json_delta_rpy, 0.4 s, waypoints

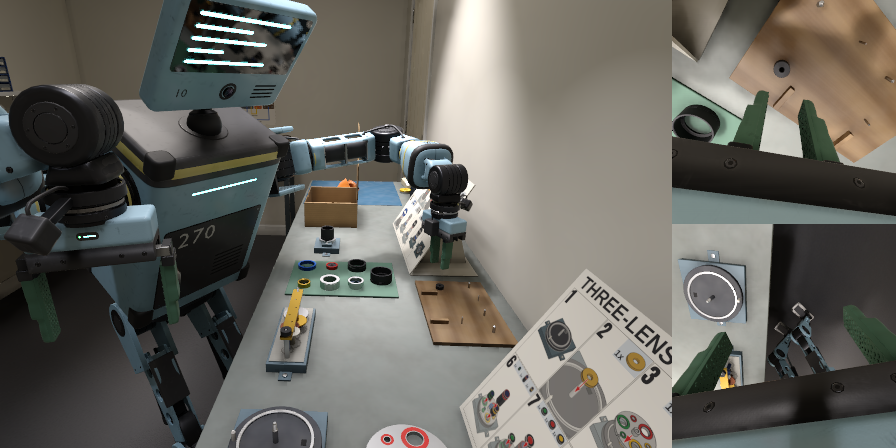R 420 -369 268, 0 0 -100, -60 -80 0, 110. L 515 353 95, 1 0 -100, 86 -50 1, 31. Base. Camera 836 -526 514, -56 76 -34, 81 59 1

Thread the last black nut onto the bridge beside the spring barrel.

{"right": {"position": {"x": 0.0, "y": 0.1, "z": 0.9}, "rotation": {"roll": 0.0, "pitch": -0.1, "yaw": 0.0}}, "left": {"position": {"x": 4.6, "y": 15.9, "z": -40.4}, "rotation": {"roll": -0.3, "pitch": 0.0, "yaw": 28.7}}, "base": {"forward": 0.1, "left": -0.2, "turn_left": 0.0}}
